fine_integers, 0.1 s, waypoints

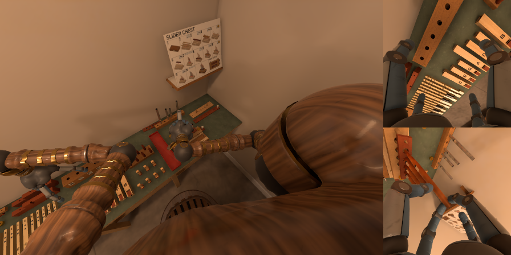R 552 -167 1076, 85 -27 -45, 43 -13 90, 100, tips 0 -60 179, 15 0 180, 0 59 179, -16 0 180. L 536 542 980, 0 0 -100, 0 -100 0, 195, tips 0 110 179, 110 0 179, 0 -110 179, -110 0 179. Base. Head -25 56. Camera 101 -30 1716, 50 -24 -83, -42 -91 0
55154,-16671,107561,17085,12629,7716,9958,0,-5981,17886,1528,-3,17982,31,5936,17907,-1639,12,18029,53633,54156,97982,31414,-4,-40,19540,0,10973,17884,10977,2,17882,0,-10982,17880,-10982,1,17879,0,0,0,-4378,9800

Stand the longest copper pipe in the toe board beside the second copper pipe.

55106,-16675,103536,17224,12618,7749,9935,0,-6013,17890,548,77,17497,30,5888,17940,-757,32,17571,53614,54063,98047,31414,-3,-23,19540,0,10973,17884,10977,2,17882,0,-10981,17880,-10982,1,17879,-11,-25,-12,-4355,9800
